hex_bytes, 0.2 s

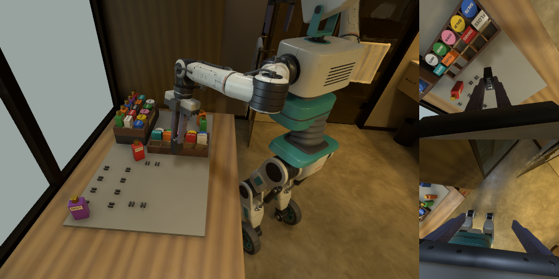R 351 222 1226, 0 100 0, 84 0 55, 128. L -90 511 663, -13 98 -16, 77 0 -63, 24. Base. Camera 664, 4 61 79, 100 -6 0

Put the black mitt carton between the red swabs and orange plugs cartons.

8008008008008008000009266D27718AF80BB51D32800800800
